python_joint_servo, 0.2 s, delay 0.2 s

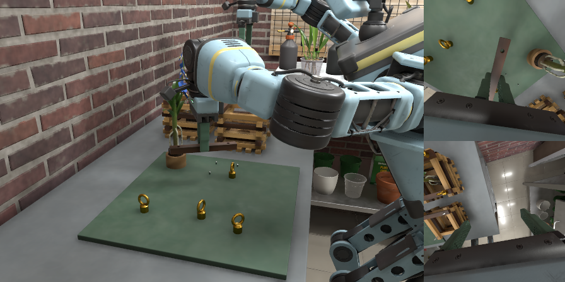R joints 158 41 -104 80 -64 106 -140, 534 -284 287, 0 0 -100, 0 -100 0, 110. L joints 131 59 -89 104 -82 99 -105, 500 324 117, 0 1 -100, 49 -87 0, 17. Torso joints 357. Base. Camera 253 1067 433, 27 -89 -36, -96 -29 0
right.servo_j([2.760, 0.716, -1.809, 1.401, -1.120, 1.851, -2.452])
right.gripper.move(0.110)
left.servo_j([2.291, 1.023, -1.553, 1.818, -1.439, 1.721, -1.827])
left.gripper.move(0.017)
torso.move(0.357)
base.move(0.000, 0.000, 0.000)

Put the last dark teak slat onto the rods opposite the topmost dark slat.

right.servo_j([2.758, 0.717, -1.810, 1.403, -1.120, 1.848, -2.451])
left.servo_j([2.384, 0.874, -1.497, 1.979, -1.288, 1.762, -1.171])
left.gripper.move(0.000)
torso.move(0.358)
